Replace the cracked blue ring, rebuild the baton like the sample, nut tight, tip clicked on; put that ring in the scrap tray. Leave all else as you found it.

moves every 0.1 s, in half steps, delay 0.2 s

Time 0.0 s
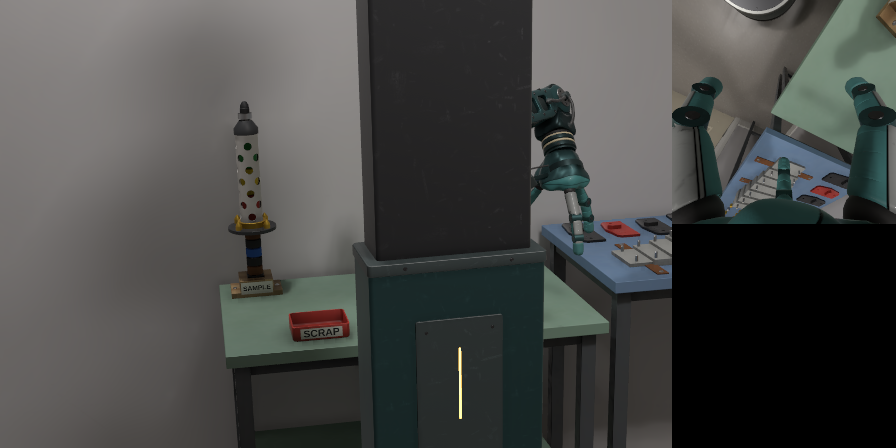C515 R597634707500600500484500599148t500416653i573542653m427542653e556565671

hold
B500500498
B501500494
B501500487
B502500480
B502500474
R502500499 B503500468
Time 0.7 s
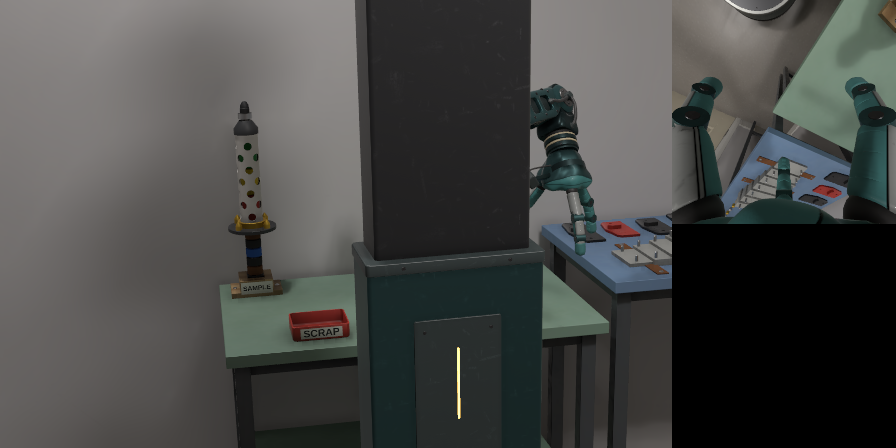C515 R599634705500600500486500599148t500416653i573542653m427542653e558565671

B503500462
B504500457
B504500451
B504500446
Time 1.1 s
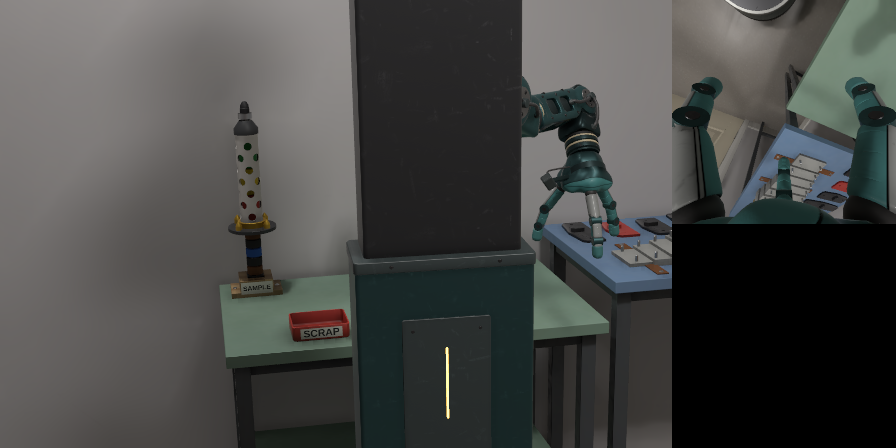C515 R609634699500600500496500600148t500416653i573542653m427542653e565565668

R502500499 B505500440
B506500436
B506500431
B506500428
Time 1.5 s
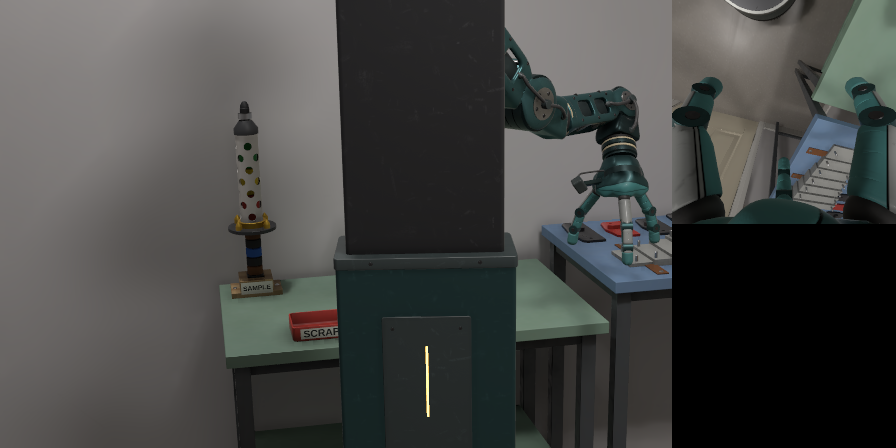C515 R623634686500600500512500599148t500416653i573542653m427542653e576564663

B506499424
R499500498 B507499421
B507499418
B507499416
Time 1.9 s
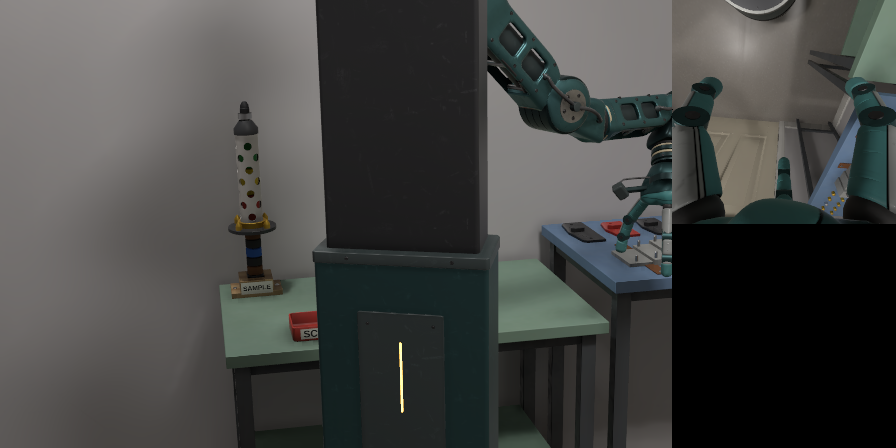C515 R638634666500600500533500595148t500416653i573542653m427542653e587565653

B507499414
B508499413
B508499411
B508499411
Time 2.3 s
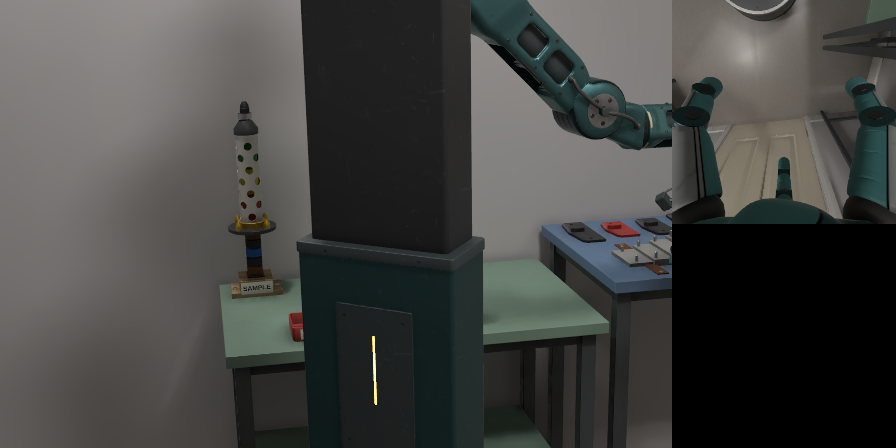C515 R650634640500600500555500584148t500416653i573542653m427542653e597565639

B507499411
B507499412
B507499412
B508499414
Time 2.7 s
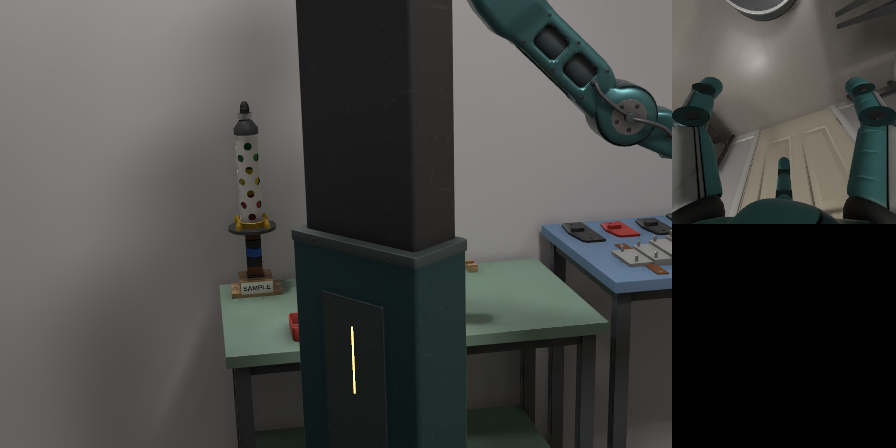C515 R655634610500600500574500567148t500416653i573542653m427542653e604565623

B508499416
B507499419
B506499421
B506499424
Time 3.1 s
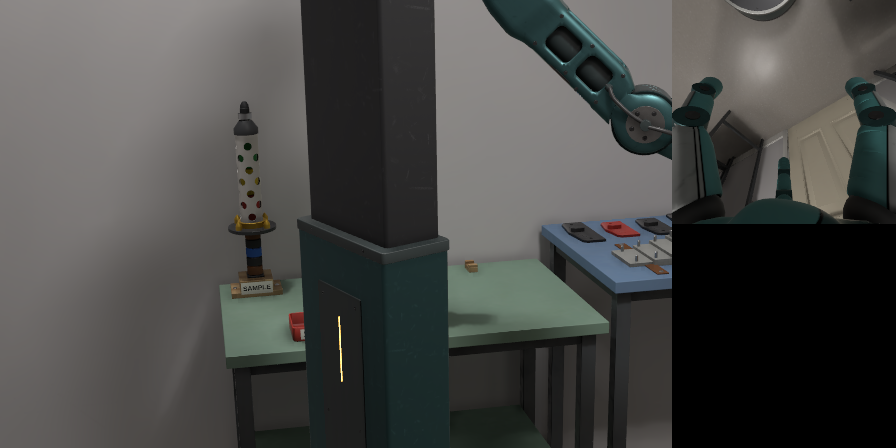C515 R652634578500600500590500544148t500416653i573542653m427542653e606565607

B506499428
B506499433
B505499437
B505499441
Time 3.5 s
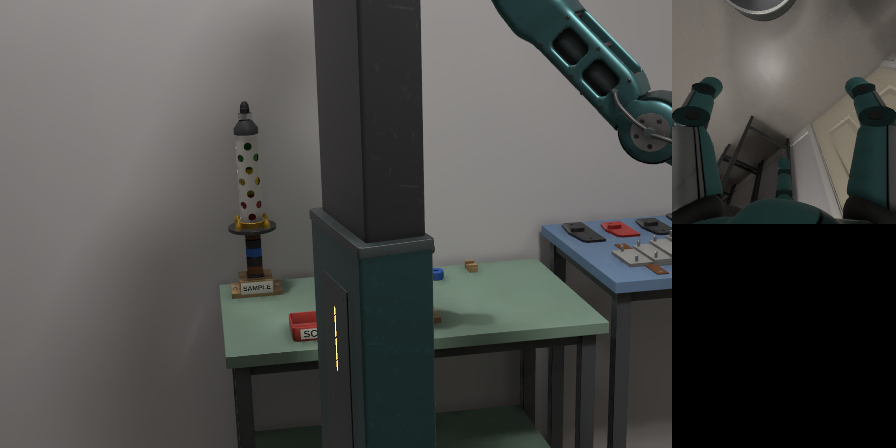C515 R644634557500600500597500526148t500416653i573542653m427542653e605565592

B504499446
B504499451
B503499457
R501498502 B503499462
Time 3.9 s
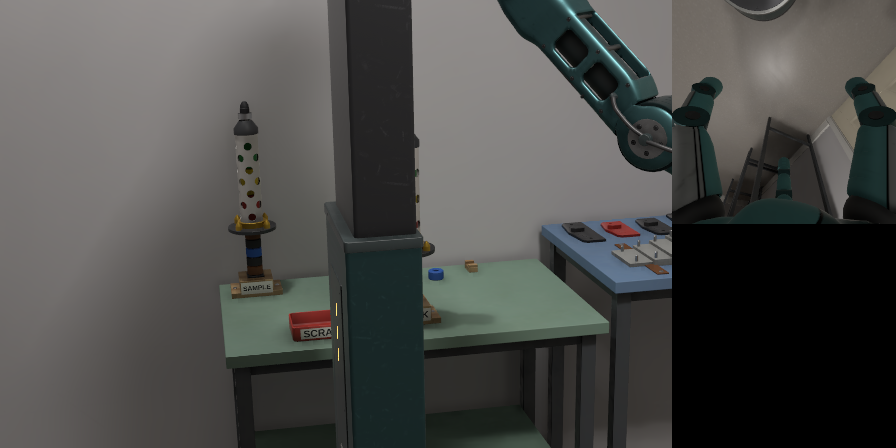C515 R634634540500600500600500509148t500416653i573542653m427542653e601565582

B503500469
R501500502 B502500475
B501500481
B501500487
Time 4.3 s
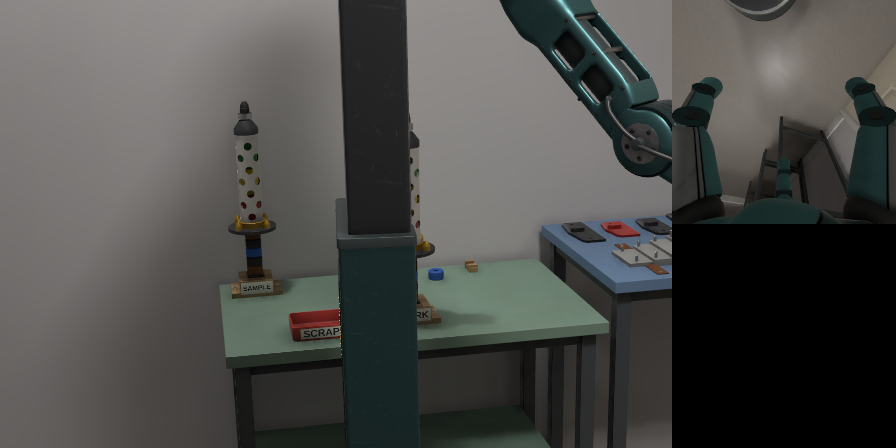C515 R627634530500600500600500499148t500416653i573542653m427542653e599565576

R501498502 B500500493
B497500500
B490500505
B481499510
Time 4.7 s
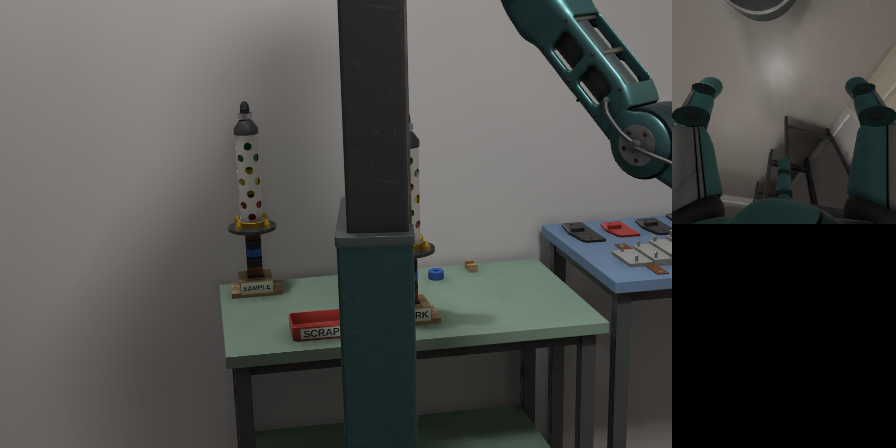C515 R625634528500600500600500496148t500416653i573542653m427542653e598565575

R496498500 B472499513
B463499515
B456499518
B448499524
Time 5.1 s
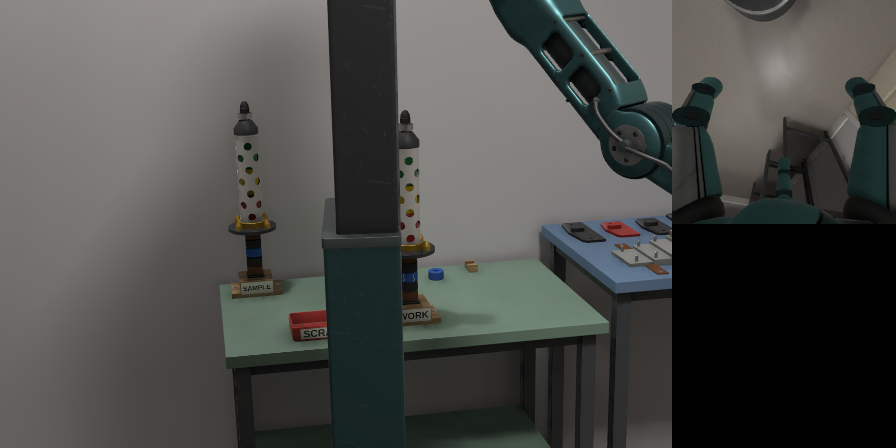C515 R620634532500600500600500500148t500416653i573542653m427542653e589565578

R498500501 B442499528
B437498531
B433498535
B430498536
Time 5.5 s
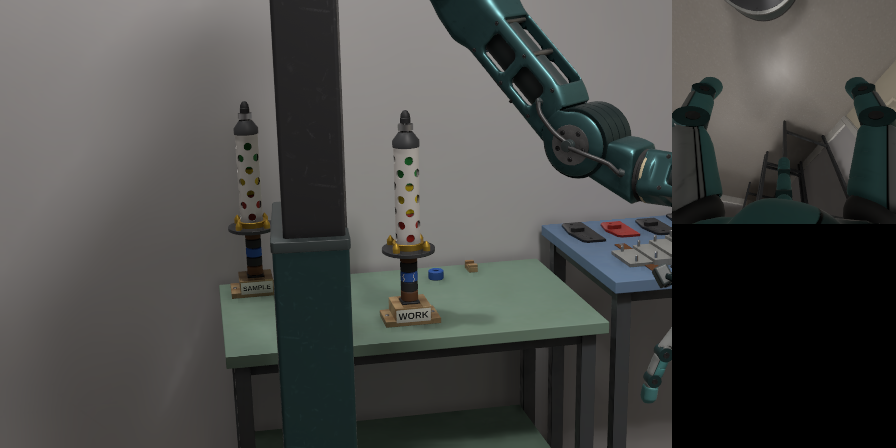C515 R604634538500600500600500507148t500416653i573542653m427542653e569565582

B428498537
R499500498 B427498538
B428497538
R502500499 B430497538
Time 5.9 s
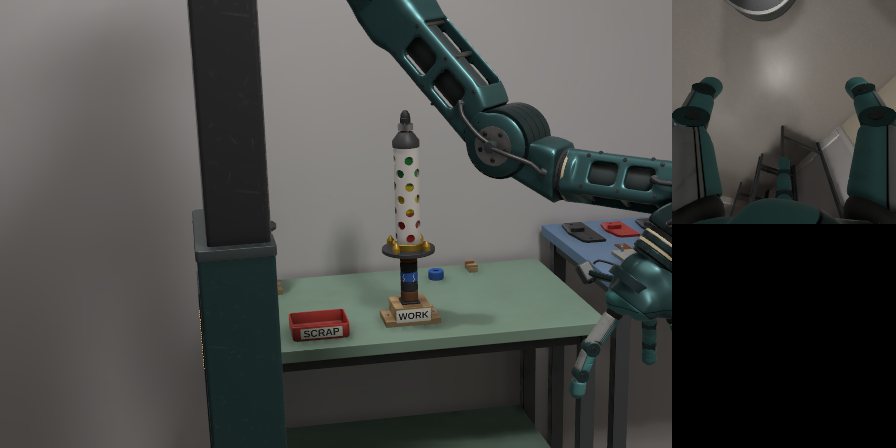C515 R582634545500600500598500518148t500416653i573542653m427542653e542565585

B433498535
B436498531
B441498530
B448498528
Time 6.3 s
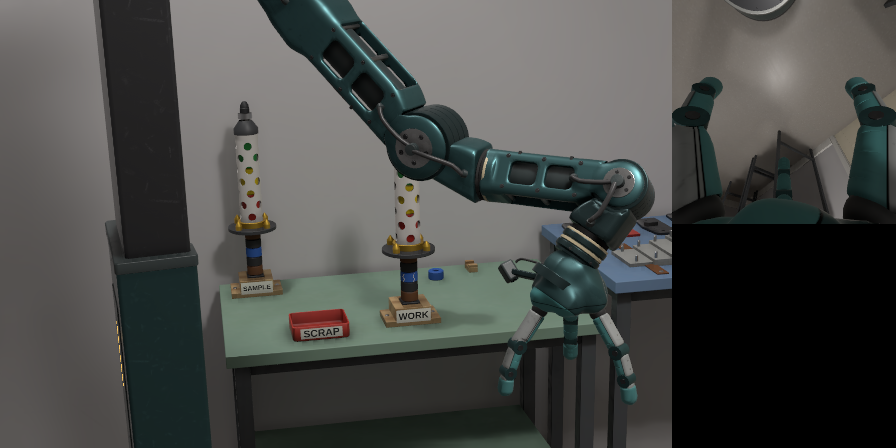C515 R561634550500600500596500528148t500416653i573542653m427542653e518565585

B455499523
B462499519
R504502500 B470499514
B479500510
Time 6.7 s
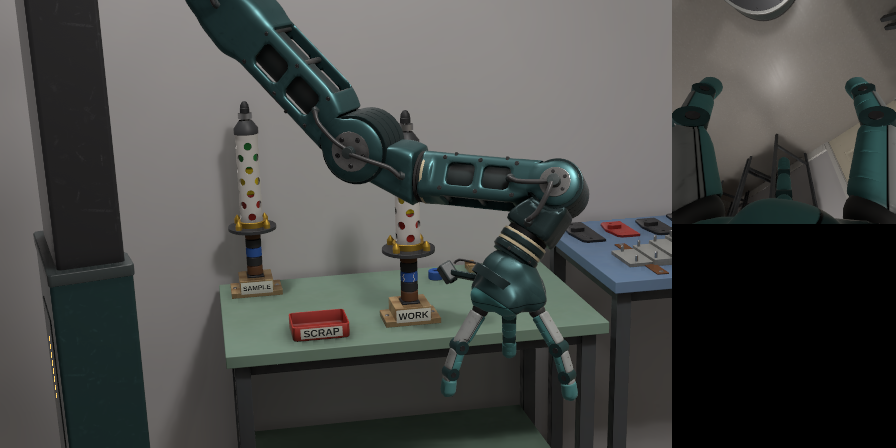C515 R544634552500600500593500536148t500416653i573542653m427542653e500565584

B489500504
hold
hold
hold
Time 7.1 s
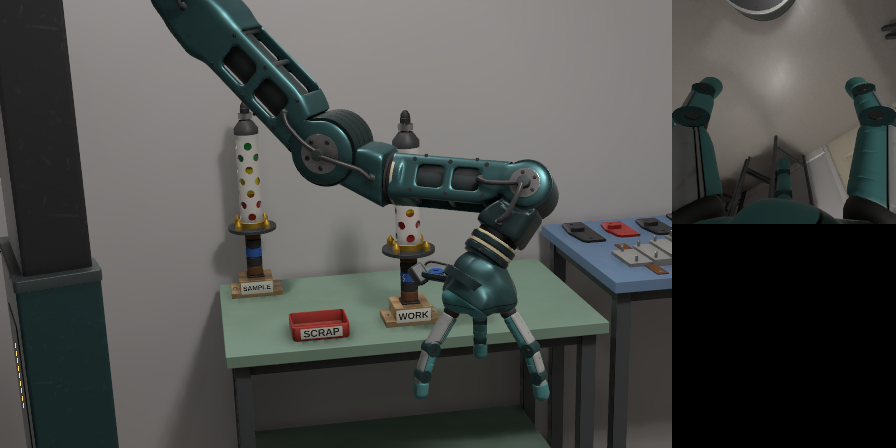C515 R538634551500600500592500538148t500416653i573542653m427542653e495565583

hold
hold
R496498498
hold
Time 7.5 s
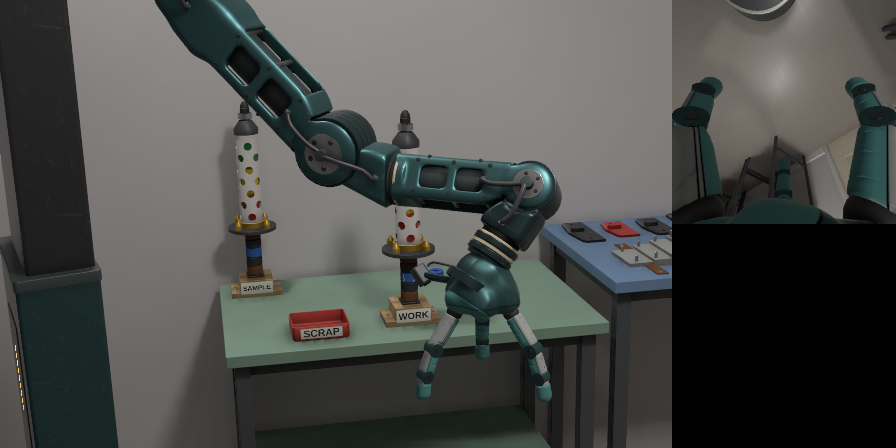C515 R539634552500600500592500538148t500416653i573542653m427542653e495565583

hold
hold
R504498504500498500500t500505500i496498500m504498500
R511494507500496498500t500510500i491495500m509495500
